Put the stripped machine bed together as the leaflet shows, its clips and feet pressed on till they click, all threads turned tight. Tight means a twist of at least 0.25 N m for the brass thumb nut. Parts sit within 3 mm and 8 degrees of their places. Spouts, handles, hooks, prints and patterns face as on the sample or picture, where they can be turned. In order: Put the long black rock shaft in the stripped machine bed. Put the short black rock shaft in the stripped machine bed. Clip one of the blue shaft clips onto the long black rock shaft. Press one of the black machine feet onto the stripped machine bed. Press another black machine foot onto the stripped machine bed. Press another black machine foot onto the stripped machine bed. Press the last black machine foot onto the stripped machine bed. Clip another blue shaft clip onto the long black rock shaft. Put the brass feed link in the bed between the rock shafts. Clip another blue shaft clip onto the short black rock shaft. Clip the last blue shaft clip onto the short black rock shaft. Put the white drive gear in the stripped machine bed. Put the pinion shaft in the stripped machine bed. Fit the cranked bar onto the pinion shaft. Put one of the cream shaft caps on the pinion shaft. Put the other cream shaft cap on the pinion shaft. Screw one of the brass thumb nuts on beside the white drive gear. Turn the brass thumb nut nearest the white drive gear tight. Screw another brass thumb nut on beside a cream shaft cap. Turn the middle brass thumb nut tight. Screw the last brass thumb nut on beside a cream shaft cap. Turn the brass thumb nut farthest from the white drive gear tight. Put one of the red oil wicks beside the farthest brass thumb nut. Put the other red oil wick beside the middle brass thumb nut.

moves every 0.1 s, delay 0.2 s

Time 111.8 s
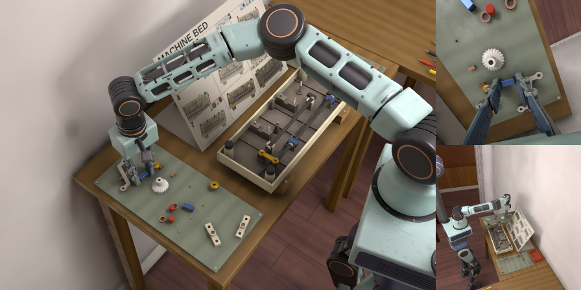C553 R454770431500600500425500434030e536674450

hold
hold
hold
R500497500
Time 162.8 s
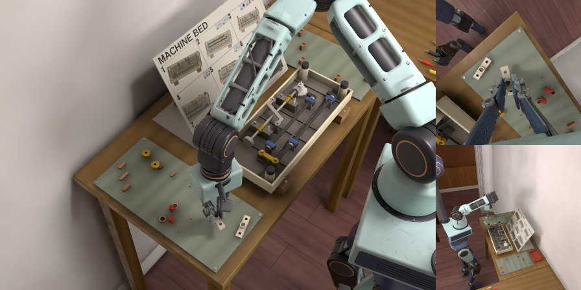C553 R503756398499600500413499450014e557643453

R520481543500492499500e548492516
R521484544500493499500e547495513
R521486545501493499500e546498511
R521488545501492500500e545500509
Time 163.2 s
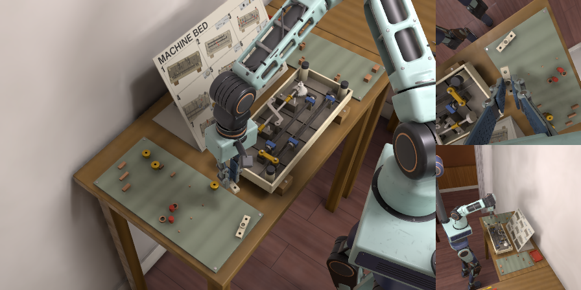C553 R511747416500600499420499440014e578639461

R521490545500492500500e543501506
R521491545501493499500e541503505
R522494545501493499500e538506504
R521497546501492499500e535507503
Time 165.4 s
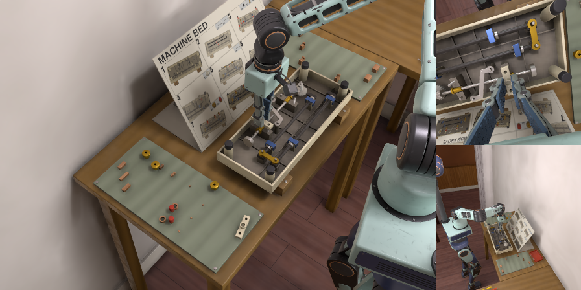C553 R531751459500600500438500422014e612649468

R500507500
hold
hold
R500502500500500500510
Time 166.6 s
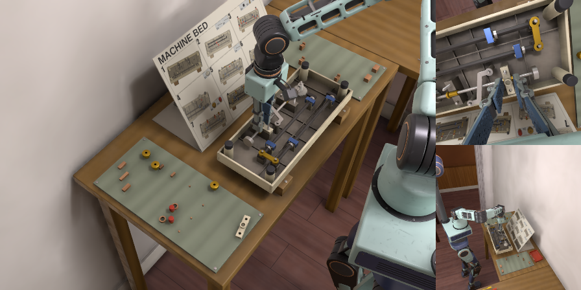C553 R530753459499600499437499422022e612650468

R493485468499519500500e487482492
R492492463499518500500e482483492
R491496460500518500500e478485492
R491499460500519500500e476486493
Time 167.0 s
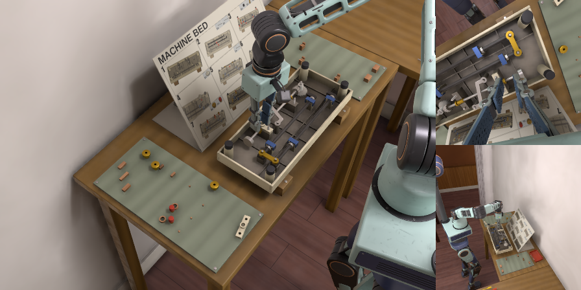C553 R528744447499600500419500441022e607640464

R491501461499519500500e474487492
R491502462499519500500e473487491
R492503461499519500500e472488490
R491504461499519500500e470489489
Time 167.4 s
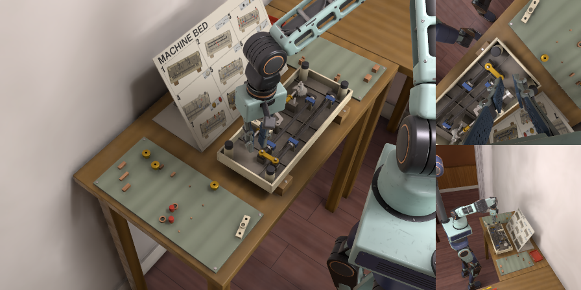C553 R524744430500600501406500466022e595634459

R491506461499519500500e468490487
R491508462499519501500e466492486
R492510463499518501500e466494486
R493515464499519500500e462497484
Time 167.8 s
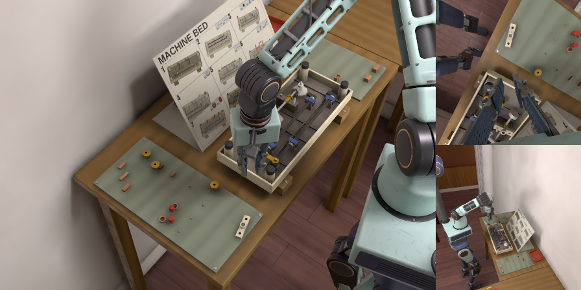C553 R521746413500600500400500494022e580629453

R492521468500519500500e461502484
R493525474500518501500e464506487
R496528483499516501500
R499525491499513500500
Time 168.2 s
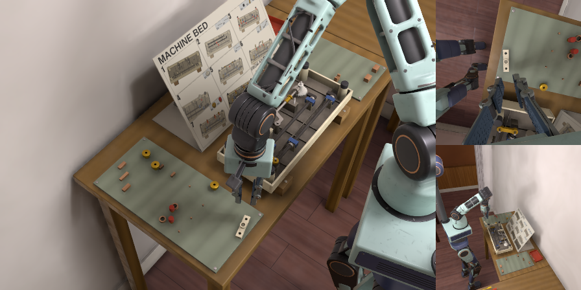C553 R518752399500600501402500519022e567628448

R499517496499509500500e485502492
R500510499500505501500e492497492
R500503501500502501500e498498496
hold
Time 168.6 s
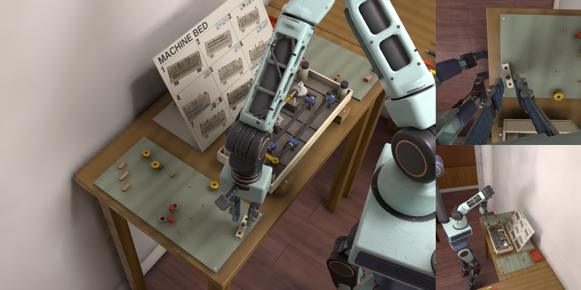C553 R517763394500600500408500539022e555631443

hold
hold
R501505500500500500507e495496492
R501510500e490493484
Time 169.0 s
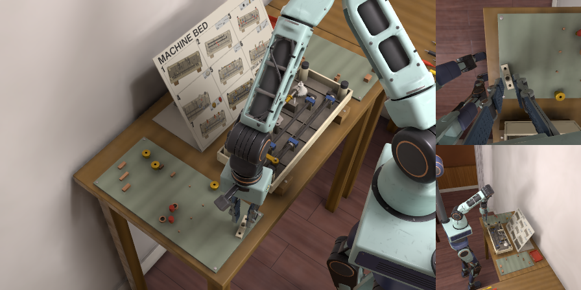C553 R517763394500600500408500540022e555631443

R500512500e487491478
R500513500e485491475
R500510500e488493479
R500506500e493496487
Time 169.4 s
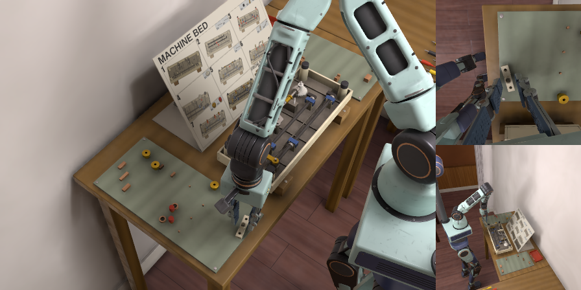C553 R517767394500600500408500540029e552628437

Re497498494
hold
hold
hold
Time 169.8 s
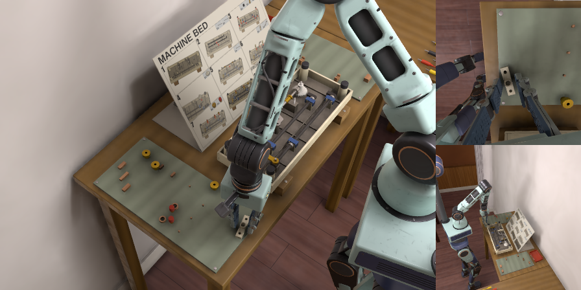C553 R517770394500600500408500540029e548626430

hold
R501501500
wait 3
R500500500500500500471
hold
hold
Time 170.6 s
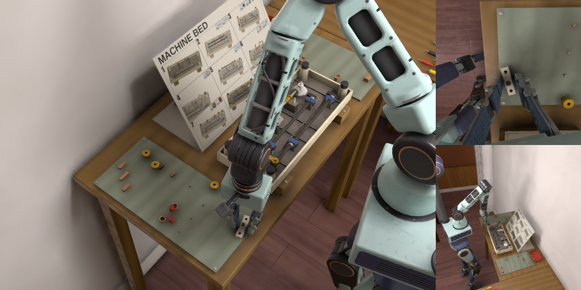C553 R517770394500600500408500540029e548626430

hold
hold
hold
hold
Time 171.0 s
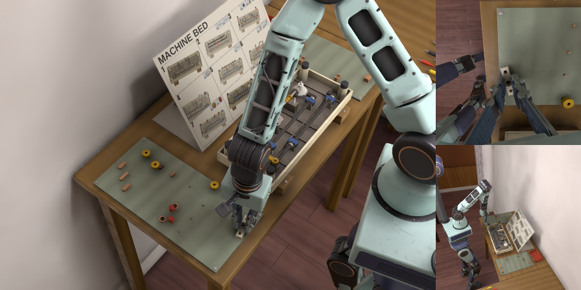C553 R517770394500600500408500540014e548626430

hold
R500496500500499500500e502495495
R500491500e506488489
R501481501500496500500e515483492
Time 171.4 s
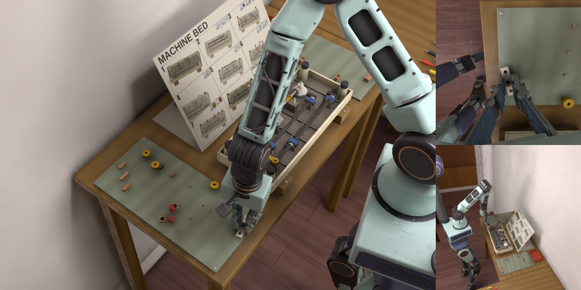C553 R517770394500600500408500540014e548626430

R502469503500491500500e528481501
R504460511500487500500e541480508
R507458521500484499500e549481512
R511462530500483499500e553485514
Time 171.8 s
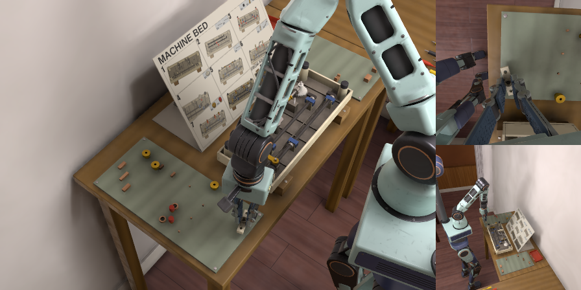C553 R518762395499600500406499533014e555619428

R515469538500482499500e553490515
R517477543500482499500e549496516
R517483546500483499500e545501517
R518488548500483499500e543506518
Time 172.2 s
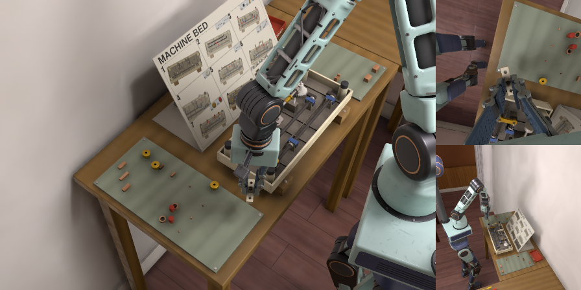C553 R523745409500600500400500505014e583612435

R519492549501483500500e540509517
R519494550501482500500e538512517
R518496549501482499500e534514516
R518498548501483499500e531516514
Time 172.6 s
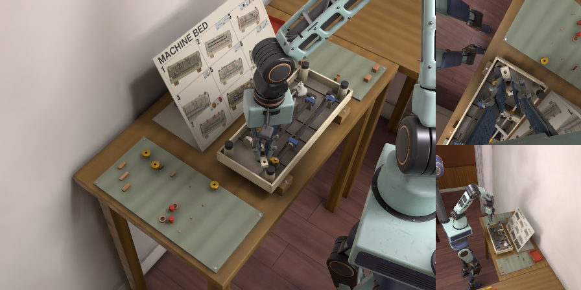C553 R531740430499600499402499479014e601616443

R519499549501483500500e530517514
R519500550501482500500e528518513
R518502548501483500500e524519512
R518503548501483499500e521520512
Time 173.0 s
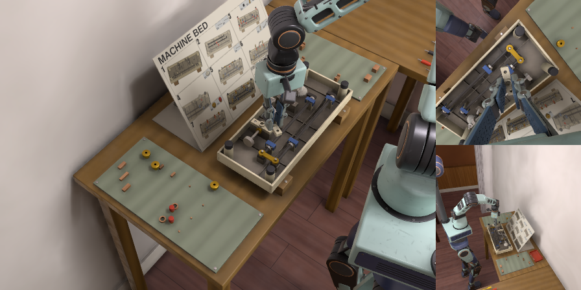C553 R537739449500600499410499457014e612622448

R519505549501483499500e519521513
R517509545500483500500e515522513
R515513539501485500500e511521512
R511515528501488500500
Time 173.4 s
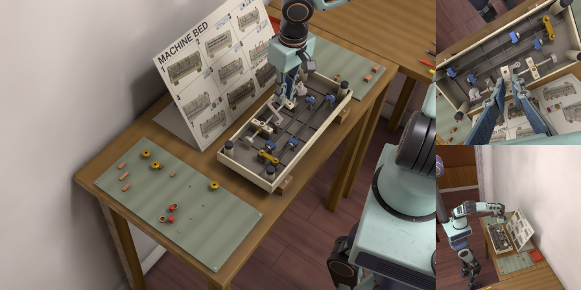C553 R546740473500600499426499433014e624634456

R506515514501492499500
R501511505501496500500
R499507500
R500503500
